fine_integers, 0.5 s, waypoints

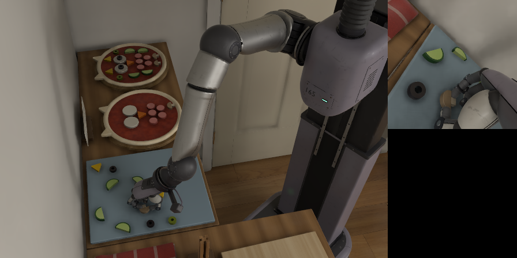R 578 -165 11, 0 0 -100, 66 -75 0, 9, tips 15 23 90, 15 53 92, 5 37 57, -8 34 51. Base. Camera 929 390 987, -48 -50 -72, -73 68 1
57766,-16461,1065,29383,11005,1,875,1468,2344,9040,1501,5300,9151,517,3658,5711,-810,3408,5107,0,0,0

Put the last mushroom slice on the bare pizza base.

54169,-19146,4300,30490,7464,-23,0,1468,2944,8840,1528,4721,8944,519,3660,5351,-809,3507,4790,11,-1,2
